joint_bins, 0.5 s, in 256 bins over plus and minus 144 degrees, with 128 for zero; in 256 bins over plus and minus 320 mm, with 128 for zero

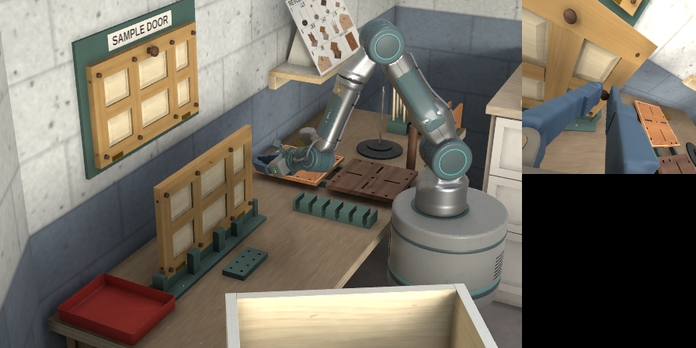R joints -36 26 133 -115 60 -35, 561 144 251, 88 -33 -33, -26 -94 24, 12. Torso joints 136. Base. Camera -474 2214 1310, 40 -81 -43, -90 -45 0

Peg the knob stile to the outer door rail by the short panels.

134 131 130 114 144 139 25 128 128 128 128
